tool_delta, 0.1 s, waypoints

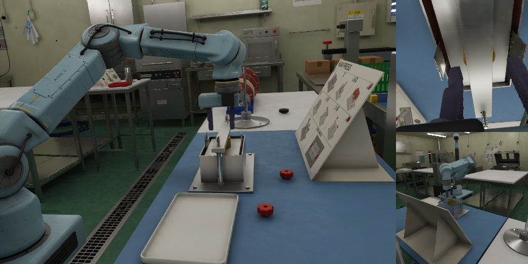R 68 224 859, 0 100 0, -99 0 12, 45. Camera 364, -2 27 96, 100 8 0

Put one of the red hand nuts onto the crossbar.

R540495470500500463512
